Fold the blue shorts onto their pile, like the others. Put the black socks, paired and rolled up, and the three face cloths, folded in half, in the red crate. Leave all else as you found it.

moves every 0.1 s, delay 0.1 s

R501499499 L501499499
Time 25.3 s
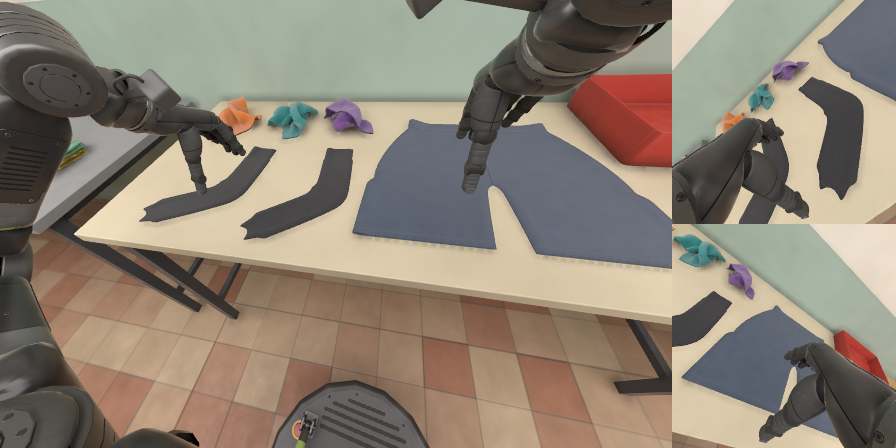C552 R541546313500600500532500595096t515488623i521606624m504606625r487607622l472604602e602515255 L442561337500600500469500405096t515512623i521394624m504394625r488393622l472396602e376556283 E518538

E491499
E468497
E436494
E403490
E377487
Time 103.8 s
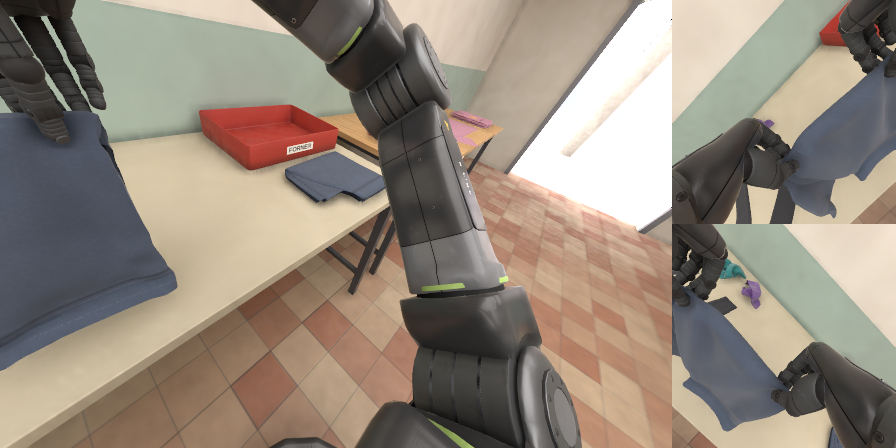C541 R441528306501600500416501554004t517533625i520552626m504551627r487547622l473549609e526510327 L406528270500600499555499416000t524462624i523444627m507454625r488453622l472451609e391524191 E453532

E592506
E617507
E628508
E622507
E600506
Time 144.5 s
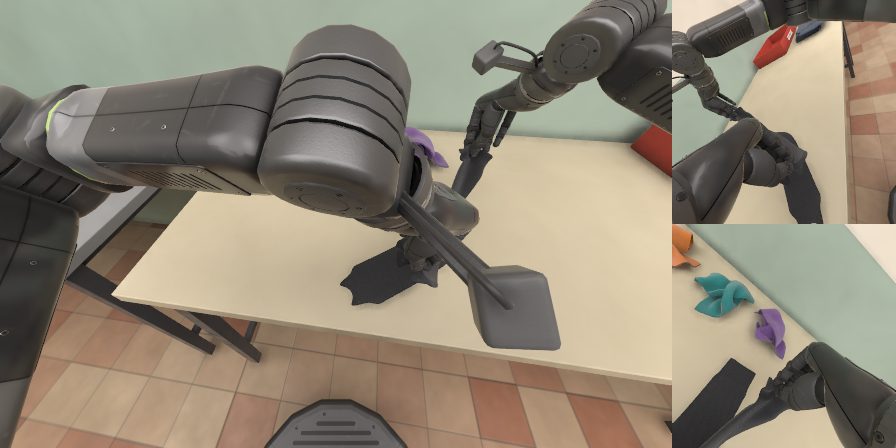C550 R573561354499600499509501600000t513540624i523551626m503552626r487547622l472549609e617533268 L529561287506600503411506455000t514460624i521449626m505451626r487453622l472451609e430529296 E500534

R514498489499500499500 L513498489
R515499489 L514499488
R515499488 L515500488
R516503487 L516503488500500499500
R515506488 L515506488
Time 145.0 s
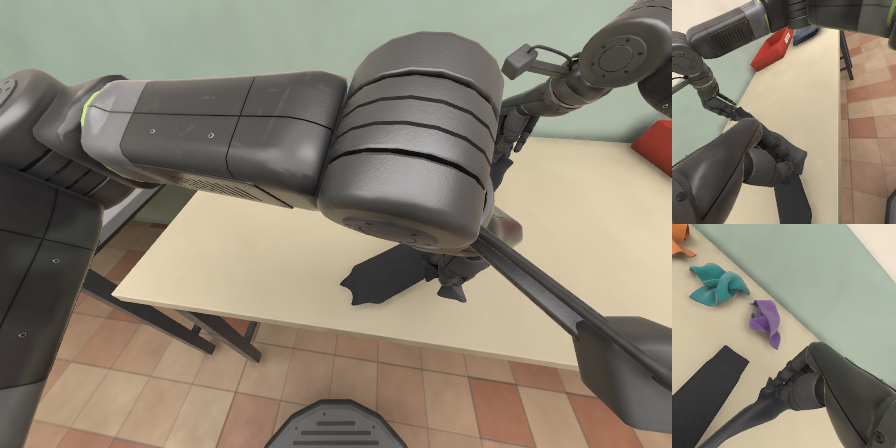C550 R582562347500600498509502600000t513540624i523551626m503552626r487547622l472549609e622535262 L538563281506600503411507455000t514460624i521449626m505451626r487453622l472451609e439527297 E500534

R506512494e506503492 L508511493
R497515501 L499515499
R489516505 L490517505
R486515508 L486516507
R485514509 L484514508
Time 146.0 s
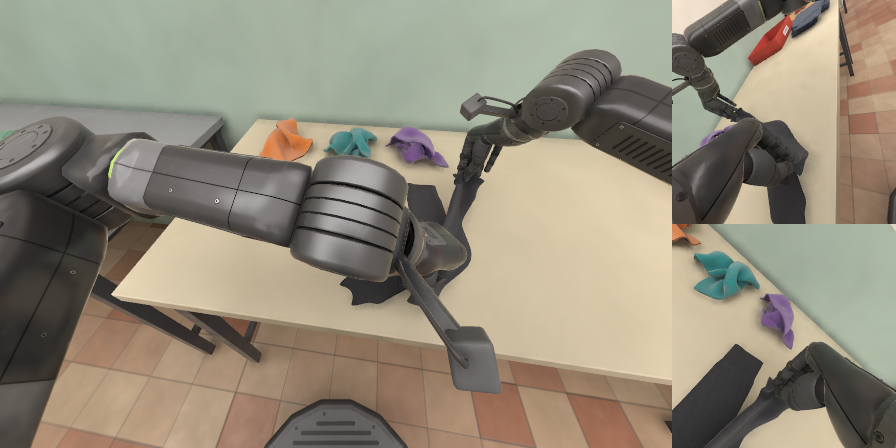C550 R572578354500600498509502600000t513540624i523551626m503552626r487547622l472549609e618539268 L529577287506600503411507455000t514460624i521449626m505451626r487453622l472451609e428538298 E500534

R485512508 L485513508
R485512508 L485513509e482509497
R486511508501500500500 L485512508e483507496
R486511508 L486511508
R487510507 L487510507
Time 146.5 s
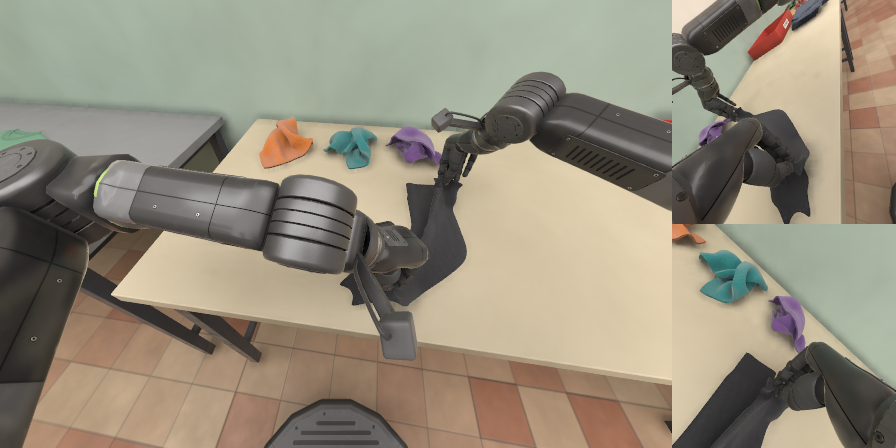C550 R565584359500600498509502600000t513540624i523551626m503552626r487547622l472549609e613541274 L521584292506600503411507455000t514460624i521449626m505451626r487453622l472451609e419543297 E500534

R487509507 L487510507
R488509506e490502510 L488509506
R489509506e491501508 L489510506
R491508505e492502507 L490509505
R491508504e492503507 L491508504
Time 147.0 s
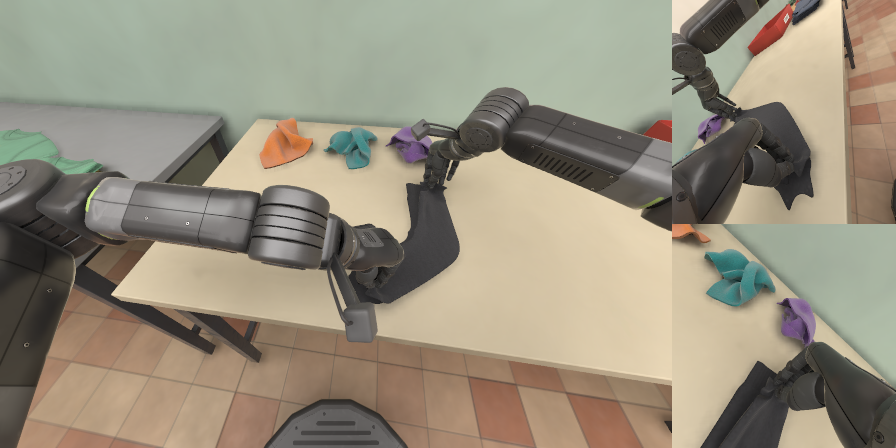C549 R559591363500600498509502600000t513540624i523551626m503552626r487547622l472549609e609543279 L515591296506600503411507455000t514460624i521449626m505451626r487453622l472451609e413548295 E500534

R492508503 L492508503
R493507503 L493507503
L496504501
L498501500
R500498499
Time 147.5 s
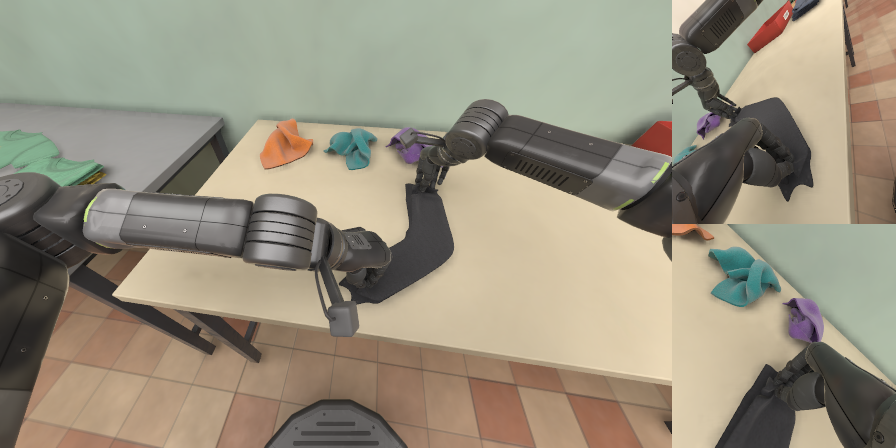C549 R557593364500600498509502600000t513540624i523551626m503552626r487547622l472549609e607544280 L513593297506600503411507455000t514460624i521449626m505451626r487453622l472451609e410550294 E500534

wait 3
R499499500i496481491r500501500 L499499499t505467483i497522490m500510494r500499500
R499498501t504522489i497490495m501497497r499507501l498506501 L498499498t503478490i499512495m499503497r499493500l499494501
R499498501t502498498i499509500m501511500r499521502l498515501 Lt501501498i500494499m498487500r499479502l498485501
R499498501t502481500i499517500m501516500r499522500l499522501 L497499498t499517500i500481501m498482500r499479500l499478501
R499499501t502476501i499520500m501521500r500520499l502521499 Lt500523501i500476501m498481500r501485500l501480499
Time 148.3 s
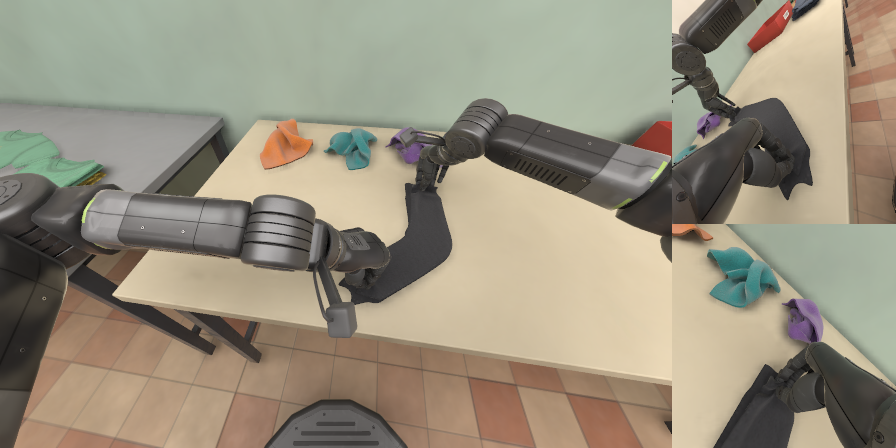C549 R557593365500600498509502600006t514538623i521558626m503560625r486563623l470562610e607544281 L513594297506600503411507455003t515461623i522446625m505441626r486437623l471438610e409550293 E500534

R498499501t501478501i499518499m501514500r501511499 L498499498i499483500m499487499r501493498l502488499
Rt500491500i500510499l502507499 L498499498t500508500i499492499m499493499r501494499l502494499
R499498501i500504500m500502500 Lm500497500
R499498501t500501500 L498498498r500497500l500499500
R499498501500500501500 L497497498
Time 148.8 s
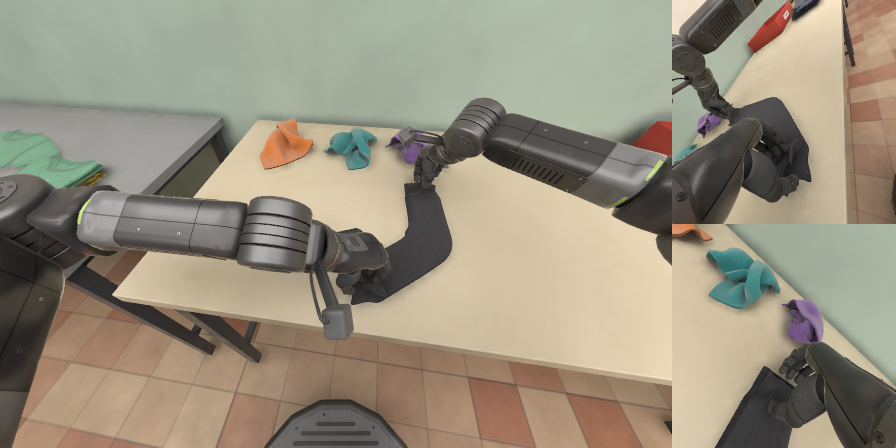C549 R557593366500600498509502600041t515518624i521575625m504574625r487574622l473576609e606544281 L512593296506600503411507455037t515479624i521428625m504427625r487427621l473425609e409550293 E500534

R499496501i500499500 L494489496
R500492501 L492481495
R499489501 L488476497500499501500
R499488501 L484475501500496501500
R500489501 L478474507499493502500
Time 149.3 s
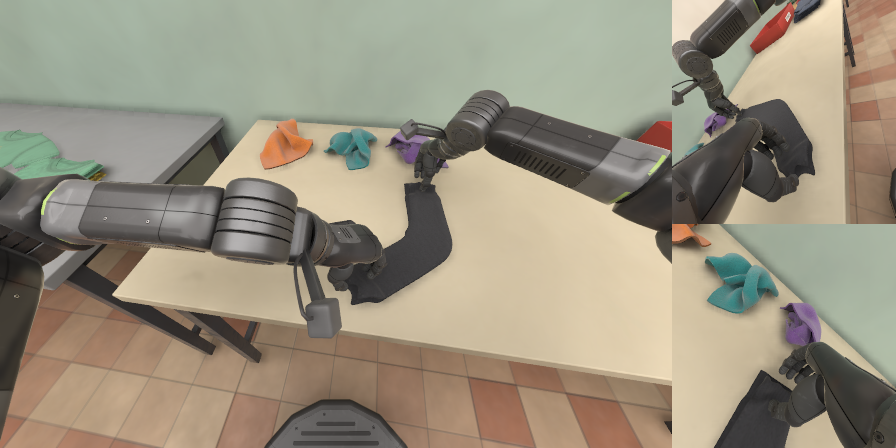C549 R556589367499600498509502600040t515519624i521574625m504574625r487574622l473576609e605543282 L506584296505600503413506451037t515479624i521428625m504427625r487427621l472425609e404545291 E500534

R500490501499501500500 L471474511498491502500
R500491500497501500500 L464475515498490503500
R499491500496501500500 L459477518498489503500e473488479
R500491499496501500500 L458480519498488502500e473490477
R499492499495501500500 L458484519499487502500
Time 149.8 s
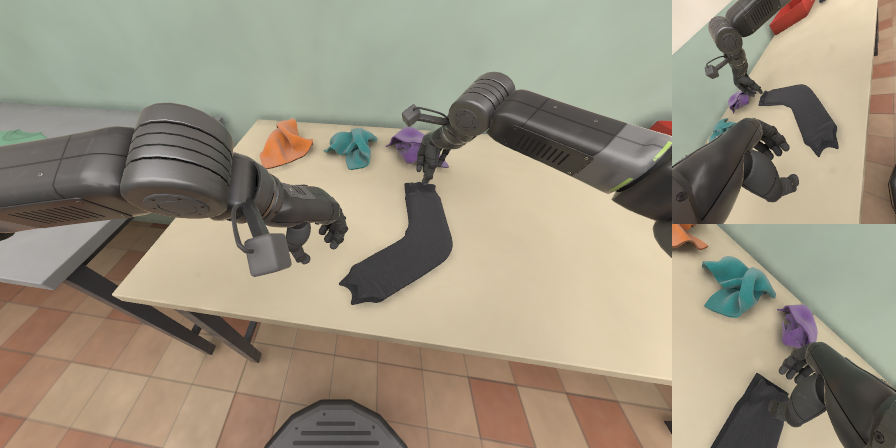C550 R557586367499600493510507599040t515519624i521574625m504574625r487574622l473576609e603541283 L489573304501600500422501437037t515479624i521428625m504427625r487427621l472425609e392538281 E500534

R500493498495501500500 L459486520500485502500
R500494498495501501500 L461489520500483501500
R500494498495500501500 L464490520500483500500
R501494499496500500500 L466492520500484500500
R501495498496500500500 L468493519500486501500
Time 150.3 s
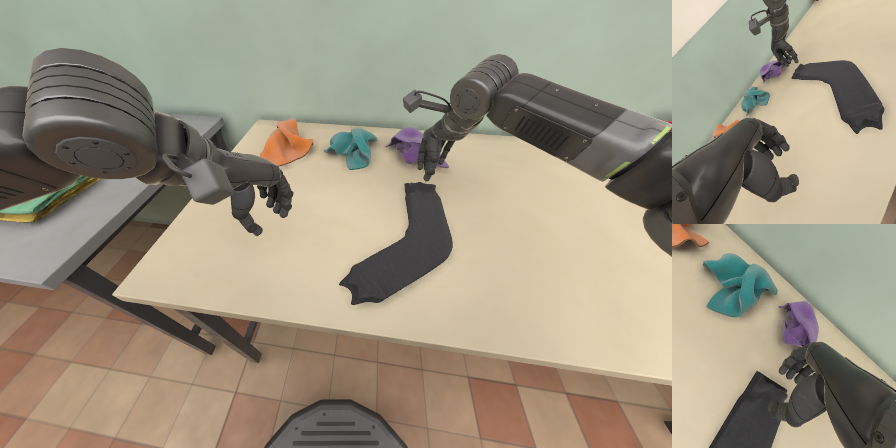C549 R557583367498599484511516598040t515519624i521574625m504574625r487574622l473576609e600539285 L469568315500600500444500417037t515479624i521428625m504427625r487427621l472425609e382538271 E500534

R500495498496500500500 L470495518500487501500
R500495498497500500500 L475497515500489500500
R500496499498500500500 L480498512500491500500e495499493
L488499507501494501500
hold
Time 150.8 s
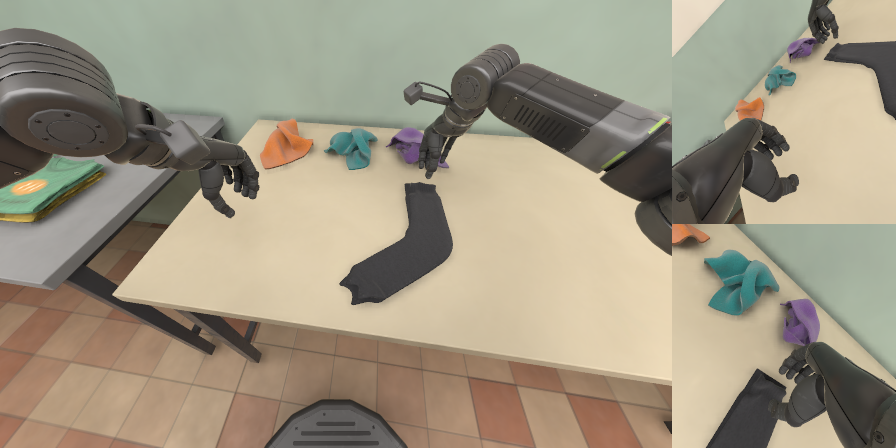C549 R557582367498598479511521597040t515519624i521574625m504574625r487574622l473576609e598538286 L457567323500600500460500408037t515479624i521428625m504427625r487427621l472425609e379538267 E500534

R501499498 L500499499
hold
hold
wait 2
L502499499
hold
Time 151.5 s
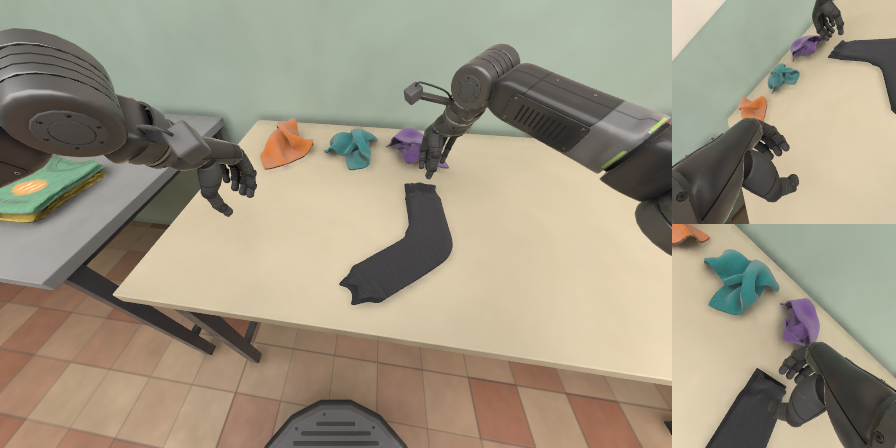C549 R557582366498598479511521597040t515519624i521574625m504574625r487574622l473576609e599538286 L457566323499600500460500408037t515479624i521428625m504427625r487427621l472425609e379538267 E500534

hold
hold
R500504499501500500500
R499513499504501500500
R499520498506501500500
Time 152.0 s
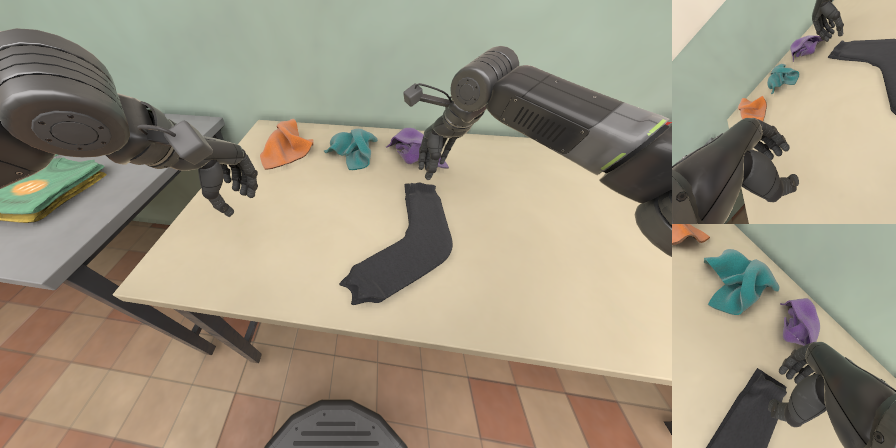C549 R557585367498598483512517598040t515519624i521574625m504574625r487574622l473576609e600540286 L458567323499600500460500408037t515479624i521428625m504427625r487427621l472425609e379538267 E500534

R499521498506501500500
R499521498506501499500
R499521499507501499500
R499517499
R500510498502500500500
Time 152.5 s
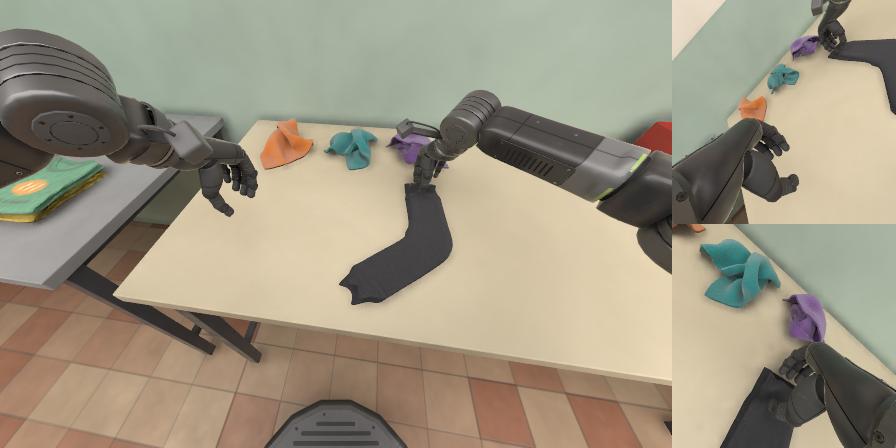C549 R556596367499600492513508599040t515519624i521574625m504574625r487574622l473576609e604546284 L458567323499600500460500408037t515479624i521428625m504427625r487427621l472425609e379538267 E500534

R500504498501500500500
R500504498
hold
hold
hold
Ri501501500
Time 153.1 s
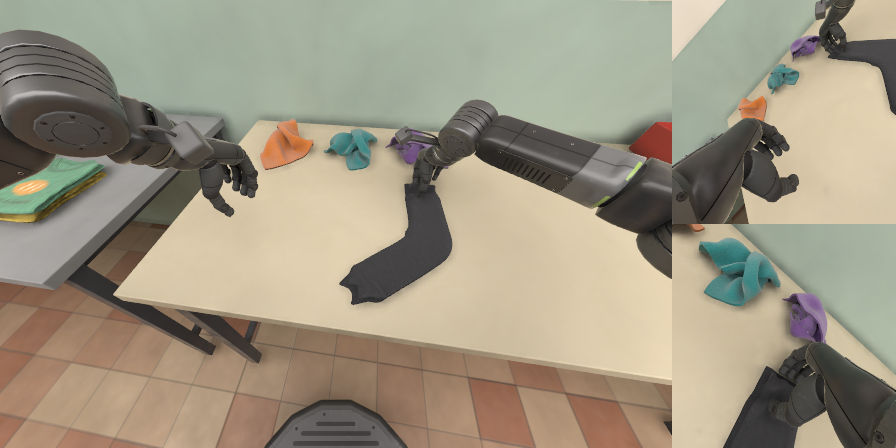C549 R556596367499600494514506599040t515519625i521574625m504574625r487574622l473576609e604546284 L458567323499600500460500408037t515479624i521428625m504427625r487427621l472425609e379538268 E500534

hold
R500503498
Rt500501501
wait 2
Rt500504500i500499501m500498501r500496500l500498500
R500503497t500507499i500496500m500495500r500494500l500496500
R500503496t500507499i500496500l500496500
R500503495t500506500i500494500m500494500r500494500l500496500
R500502495t500504500m500495500r500494500l500495500
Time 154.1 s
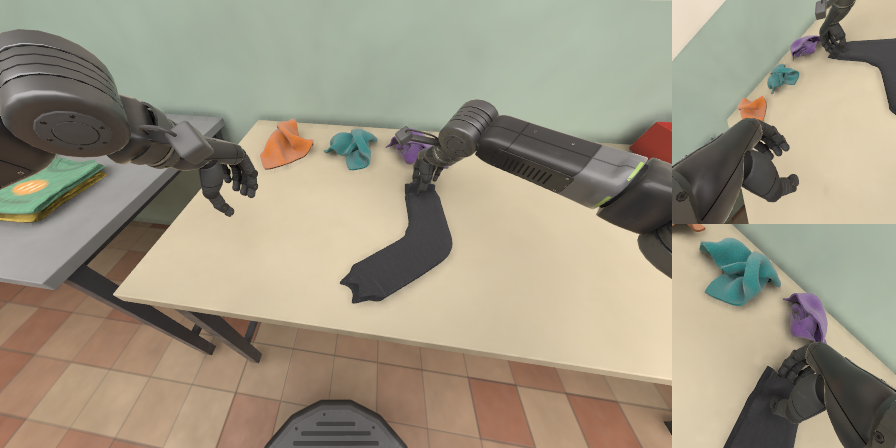C549 R556596366499600494514506599031t515525624i521571625m504569625r487568622l472572609e605546283 L458567323499600500460500408037t515479624i521428625m504427625r487427621l472425609e379538267 E500534

R500502495t500504500i500495500m500495500r500494500l500495500
R500503495t500505500i500494500m500495500r500494500l500495500
R500503495t500505500i500494500m500495500r500494500l500495500
R500502495t500504500i500495500m500495500r500494499l500495500
R500502495t500505500i500494500m500495500r500494499l500495500
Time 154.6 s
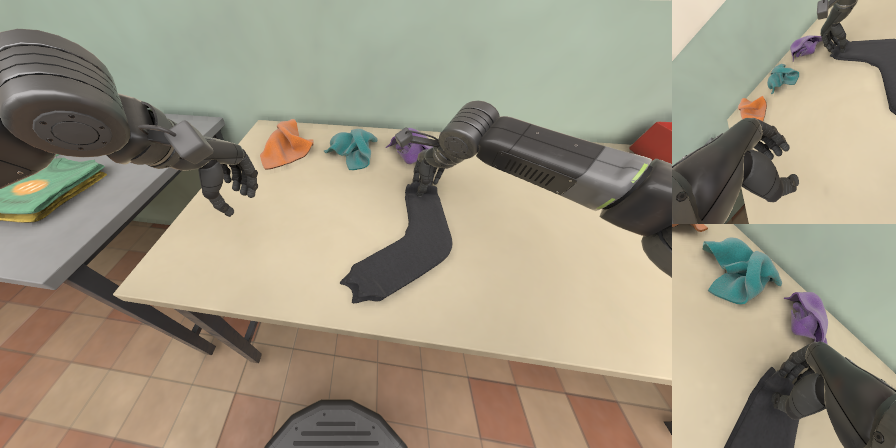C549 R556596364499600493514507599015t515532624i521563626m504561626r487558622l472564609e605546283 L458567323499600500460500408037t515479624i521428625m504427625r487427621l472425609e379538268 E500534

R500502495t500504500i500494500m500495500r500494500l500494500
R500503495t500504500i500494500m500494500r500495500l500494500
R501503495t500504500i500494500m500494500r500495500l500494500
R501502495t500504500i500493499m500493499r500494500l500494500
R500502495t500505500i500493499m500493499r500495500l500494500
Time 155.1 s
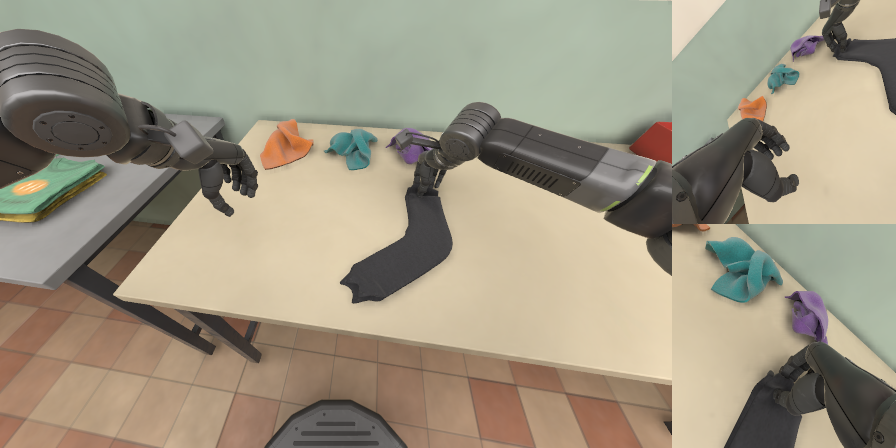C549 R556596363499600493513507599005t515536625i521557626m504556627r487551622l472556609e606546282 L458567323499600500460500408037t515479624i521428625m504427625r487427621l472425609e379538268 E500534

R500503497t500506500i500492499m500492499l501494500
Rt501501500m500492499l501495500
R501503498t501501499i499493498m500496498
Rt502519494i498489496m501492496
Rt504532487i498484493m501490494
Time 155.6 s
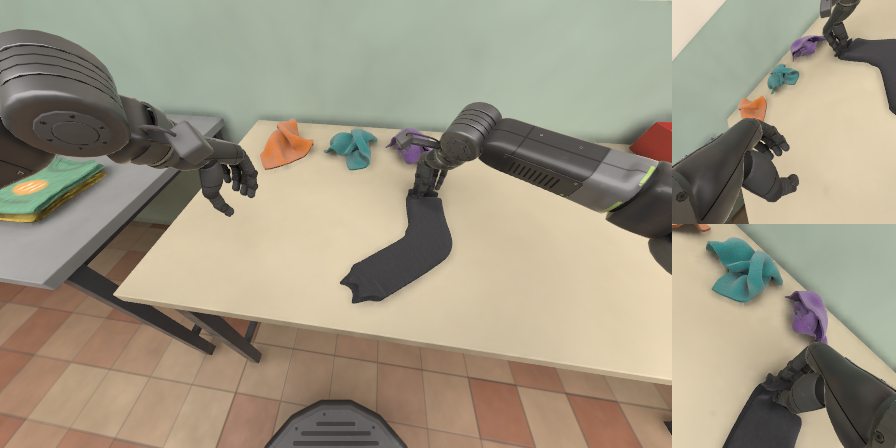C549 R556596363499600493513507599002t514535625i521553626m504552627r487548622l473549610e606546282 L458567323499600500460500408037t515479624i521428625m504427625r487427621l472425609e379538267 E500534

Rt505541481i498479490m502487493
hold
hold
hold
R500501498503500500500
R500498497506500499500
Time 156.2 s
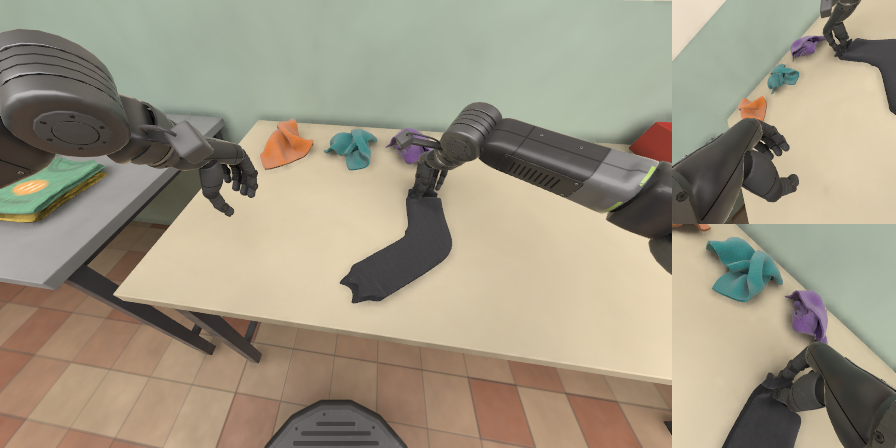C549 R556596363499600494514507599001t516537625i521553626m509553627r487548622l473549610e607546282 L458567323499600500460500408037t515479624i521428625m504427625r487427621l472425609e379538268 E500534

R500495496509500499500
R500493495511500499500
R500492494512500498500
R500493493513500498500
R499494492514500498500
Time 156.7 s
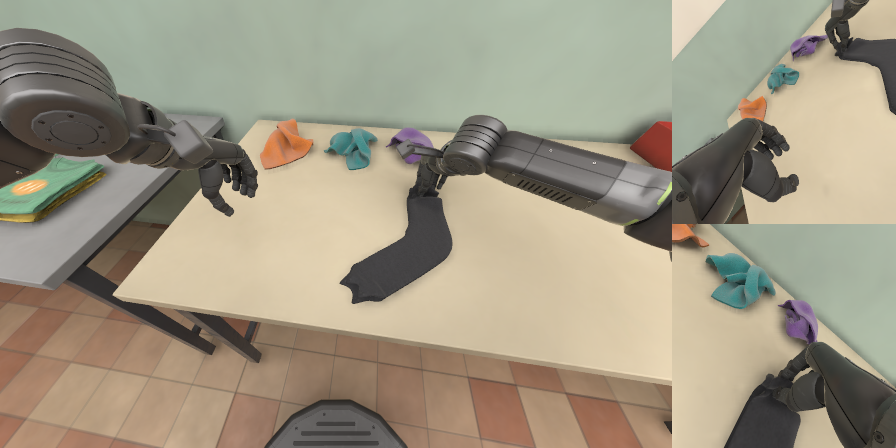C549 R556593361502599514513486598001t516537625i521553626m509553628r487548622l473549610e612547277 L458566323499600500460500408037t515479624i521428625m504427625r487427621l472425609e379538267 E500534

R499495491515500498500
R499495490515500498500
R499496489515500498500
R499498488515500498500
R499499488515500498500e507508493
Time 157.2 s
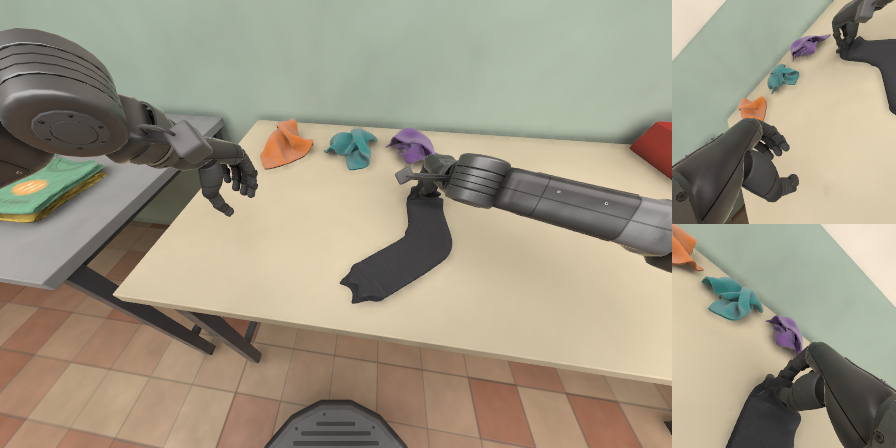C549 R555591357505593538512462592001t516538625i521553626m509554628r487548622l473549610e617551272 L458566323499600500460500408037t515479624i521428625m504427625r487427621l472425609e379538267 E500534

R499501488514500498500e506508494
R498502488514500498500e504510495
R499503489512500499500
R499504489511500499500 L500499499
R499505490510500499500
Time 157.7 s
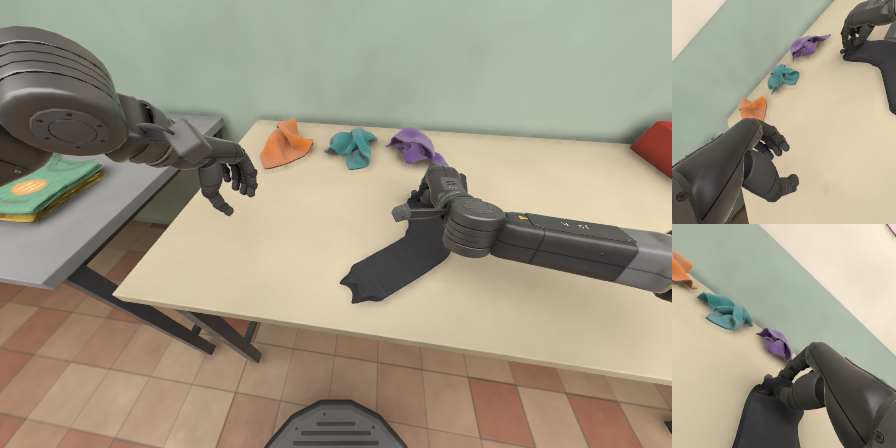C549 R555591352508581559511441580000t515538625i521553626m509554628r487548622l473549610e619556269 L458566323499600500460500408037t515479624i521428625m504427625r487427621l472425609e379538267 E500534

R499505492508500499500
R499502495505500499500
hold
hold
hold
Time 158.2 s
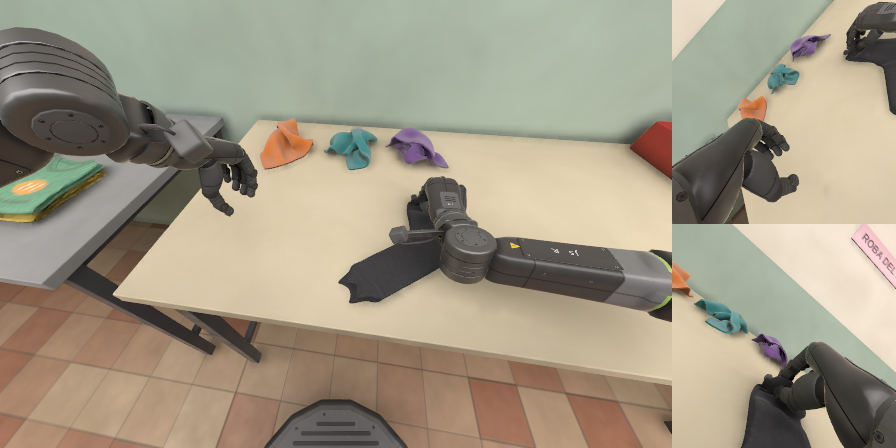C549 R554593350509574566510433574000t515538625i521554626m509554628r487548622l473549610e619559268 L457566323499600500460500408037t515479624i521428625m504427625r487427621l472425609e379538267 E500534

R500496502
R501492504
R501488505
R501486504
R500484502
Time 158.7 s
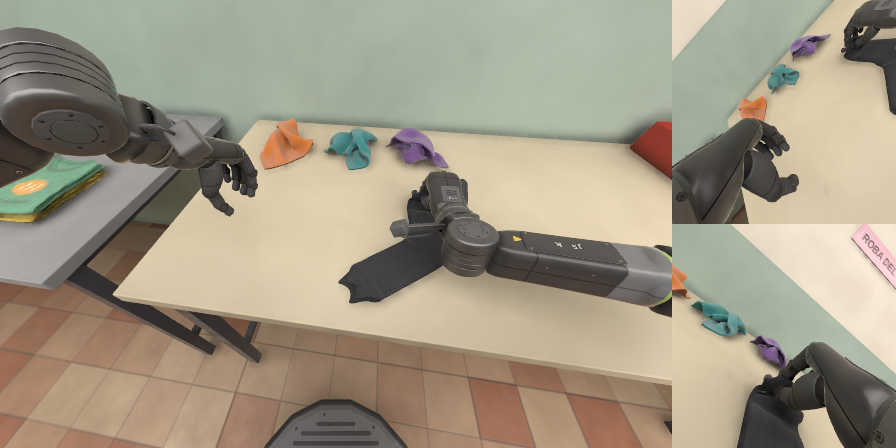C549 R555588352509574566510433574000t515538625i521554626m509554628r487548622l473549610e619557269 L458566323499600500460500408037t515479624i521428625m504427625r487427621l472425609e379538267 E500534

R500482500501500500500
R500482499503500500500e501492500
R500483497503500500500
R499491490503500500500
R498499484503500500500
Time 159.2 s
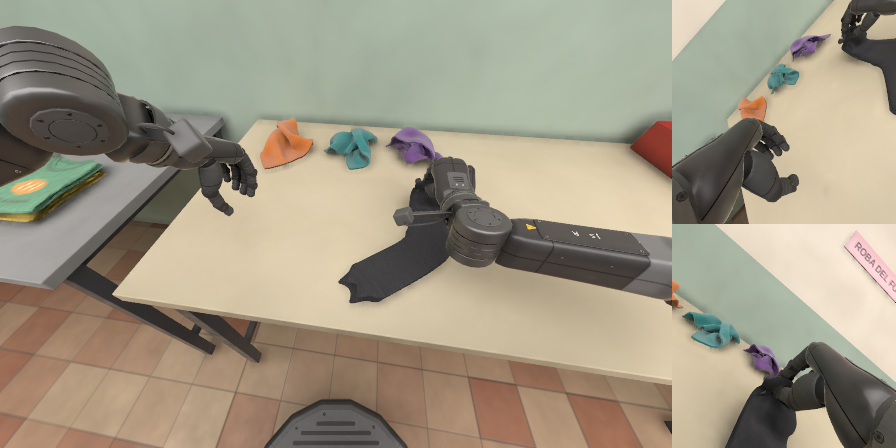C549 R554581350509572569510430571000t515538625i521554626m509554628r487548622l473549610e620554268 L458566323499600500460500408037t515479624i521428625m504427625r487427621l472425609e379538267 E500534

R498505482503500500500
R497508483502500499500
R498512488
R499515493
R500514498
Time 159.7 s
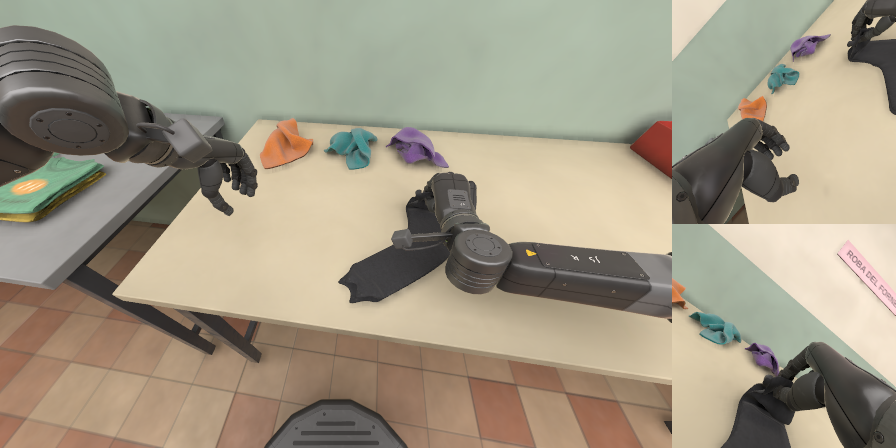C549 R553587344510570571509429569000t515538625i521554626m509554628r487547622l473549610e621558267 L457566323499600500460500408037t515479624i521428625m504427625r487427621l472425609e379538267 E500534

R500512502499500500500e498501503
R500509505498500501500
R501506506498500501500
R501503504
R501500501499500500500
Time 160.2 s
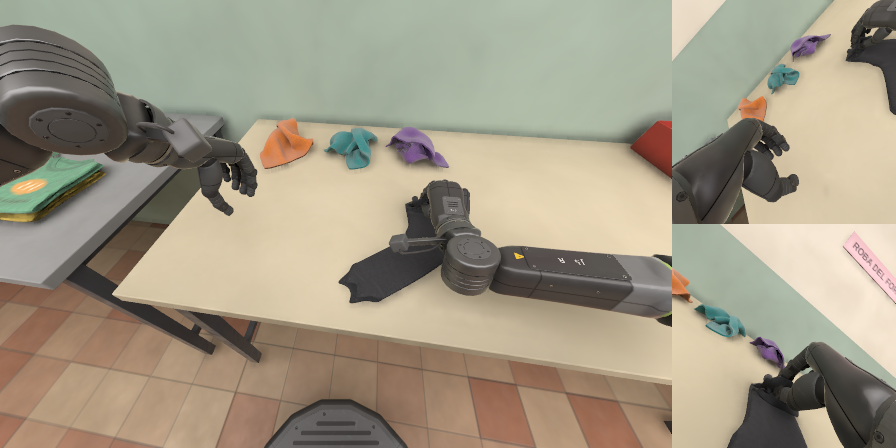C550 R554591346509572569510430571000t515538625i521554626m509554628r487548622l473549610e620559267 L458566323499600500460500408037t515479624i521428625m504427625r487427621l472425609e379538267 E500534

hold
hold
hold
R500498500499500500500t503532485i499482492m496488494r500502500l499503500
R500497500497500500500t501512494i500498498m495500497r500508500l496512501
R500496500496500500500t500487499i501516499m496515498r500523501l498526501
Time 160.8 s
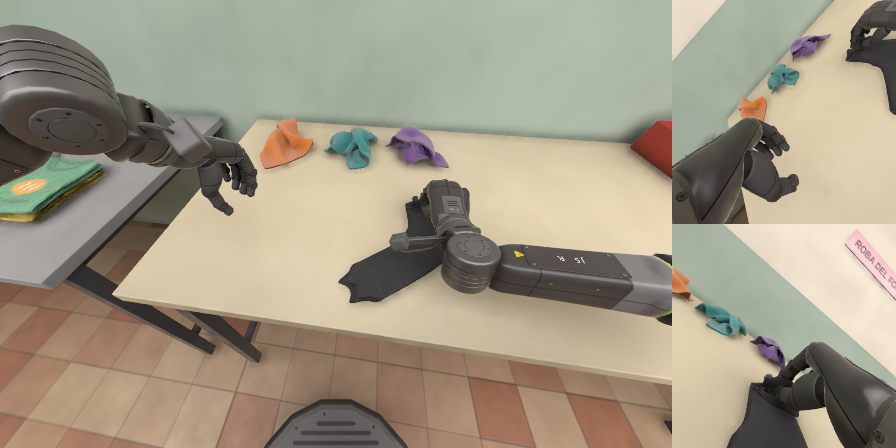C550 R554591347509573568510432572001t514539625i518554626m508554628r487548622l472550609e620558267 L458566323499600500460500408037t515479624i521428625m504427625r487427621l472425609e379538267 E500534

R500496499495500501500t501477500i503521499m499522499r500525501l500523500
R500496499495500501500t501474500i502521499m499518498r501517500l502516499
R500495499496500500500t500484500i501512499m499512498r501509499l502508499
R500496500496500500500i500504500m499504499r500505499l501505499
R500496500495500501500t500496500
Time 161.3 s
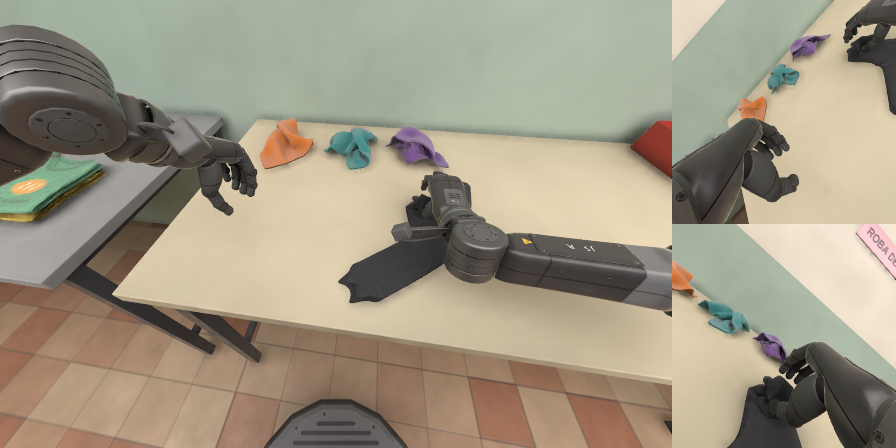C549 R554589347509578561511438578045t515517624i521577625m504576625r488574622l472577610e620556268 L458566323499600500460500408037t515479624i521428625m504427625r487427621l472425609e379538267 E500534

R500493500493500501500
R500489501491500501500i500499500r500501500
R500486502488500501500t500500501
R500485502486500502500t500502500
R501486502484500502500e496481504
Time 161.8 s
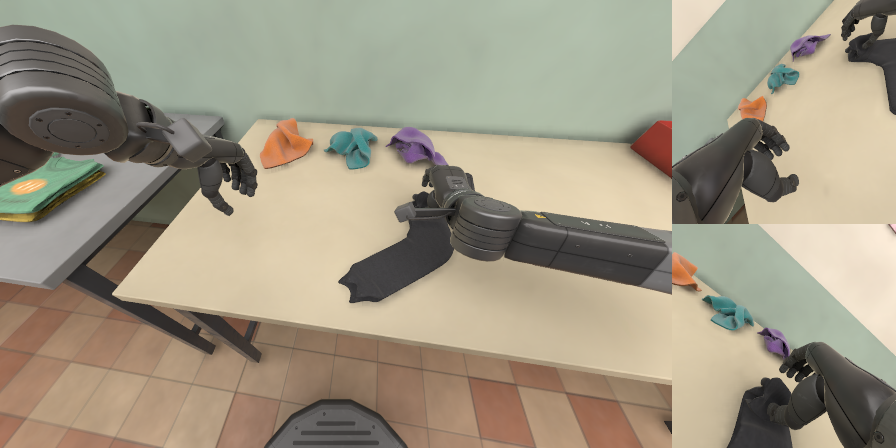C550 R554586347507588548512452587048t515514624i521577625m504577625r487577622l472579609e619550268 L457566323499600500460500408037t515479624i521428625m504427625r487427621l472425609e379538267 E500534

R501487503483500502500t500502500e495479505
R500487504482500502500e492483508
R500488504481500502500e490487510
R500489504481500503500e488488511
R501491504482500503500e488489511
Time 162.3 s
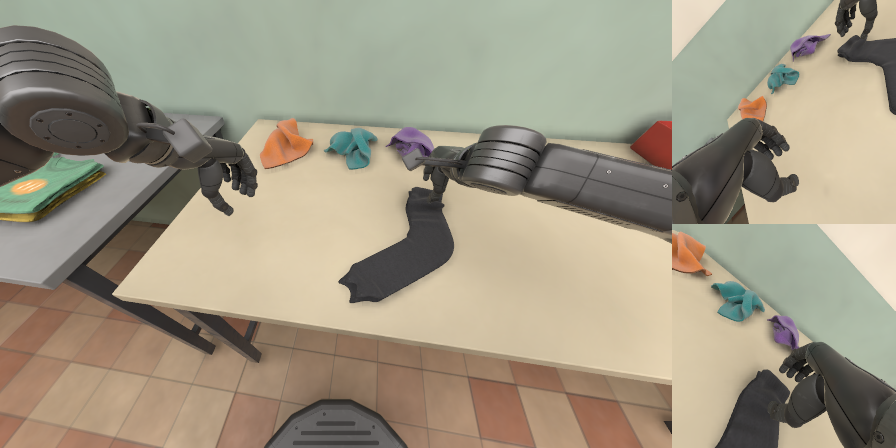C550 R554580348503598518513482597045t515517624i521577625m504577625r487577622l472579609e616542272 L457566323499600500460500408037t515479624i521428625m504427625r487427621l472425609e379538267 E500534

R501493504483500502500e487492512
R501494504485500502500e487492511
R500495504487499502500e488494510
R500498502490500501500
R500499501494500500500
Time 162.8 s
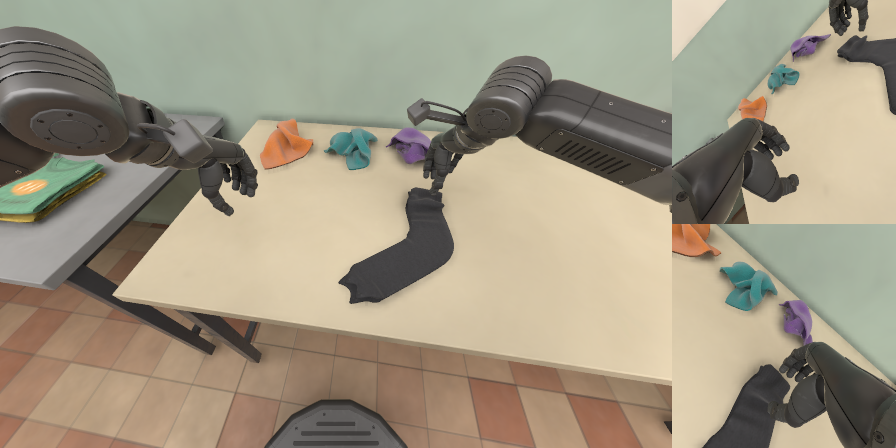C549 R554578350498599488513512598045t515517624i521577625m504577625r487577622l472579609e610538278 L458566323499600500460500408037t515479624i521428625m504427625r487427621l472425609e379538267 E500534

R500498500498500500500
hold
hold
hold
R501500503t500505500i500495500m500495500r500495500l500494500
